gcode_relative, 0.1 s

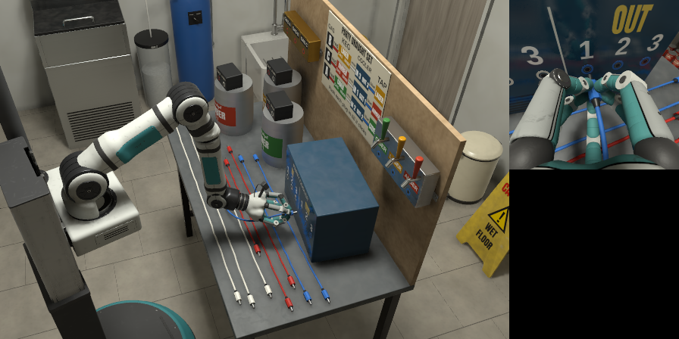R 650 -178 112, 79 -52 -32, -55 -37 -75, 14, tips 0 -15 143, 13 -4 141, 10 10 142, -10 11 143, -14 -5 142. Base. Camera -103 -1155 1452, 39 62 -68, 85 -53 0

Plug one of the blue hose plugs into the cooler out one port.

G91 G1 X2.6 Y-1.8 Z0.0 A0.0 B0.0 C0.0 S0.0
